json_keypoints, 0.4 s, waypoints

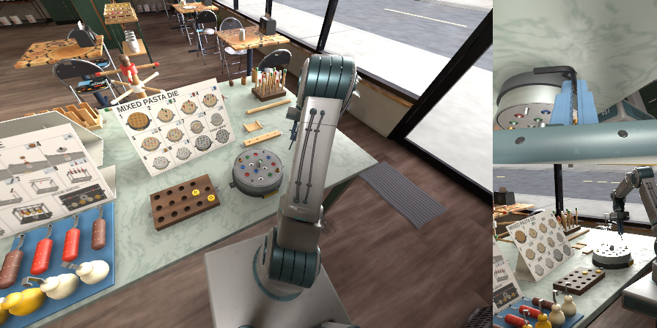R 482 -241 110, -31 29 -90, -69 -72 0, 5. Camera -3 127 627, 61 -19 -77, -30 -95 0
{"arm": {"points": [519.0, -276.4, 218.5, 490.7, -232.2, 109.9, 473.6, -249.9, 109.9]}}

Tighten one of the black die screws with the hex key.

{"arm": {"points": [474.2, -144.0, 254.5, 482.6, -141.6, 134.4, 466.6, -153.5, 134.7]}}
